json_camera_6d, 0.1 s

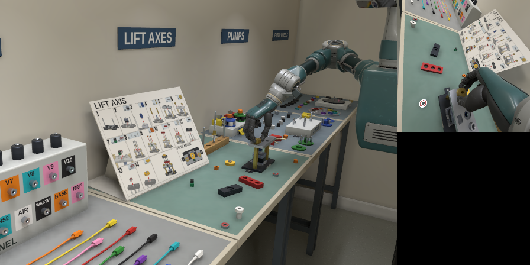R 206 20 1385, -3 96 27, -95 5 -31, 18, tips 14 31 124, 24 64 125, 6 64 125, -10 40 64, -21 39 58. Base. Camera 504, 5 -96 -27
{"arm": {"position": [0.206, 0.020, 1.385], "rotation": [0.315, 0.264, -0.912, -0.948, 0.053, -0.312], "gripper": 0.018, "thumb": [0.014, 0.031, 0.124], "index": [0.024, 0.064, 0.125], "middle": [0.006, 0.064, 0.125], "ring": [-0.010, 0.040, 0.064], "little": [-0.021, 0.039, 0.058]}, "base": [0.000, 0.000, 0.000]}

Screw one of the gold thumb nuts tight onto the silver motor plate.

{"arm": {"position": [0.206, 0.020, 1.385], "rotation": [-0.043, 0.268, -0.963, -0.998, -0.047, 0.032], "gripper": 0.003, "thumb": [0.016, 0.045, 0.120], "index": [0.023, 0.057, 0.124], "middle": [0.006, 0.058, 0.123], "ring": [-0.010, 0.040, 0.061], "little": [-0.020, 0.039, 0.055]}, "base": [0.000, 0.000, 0.000]}
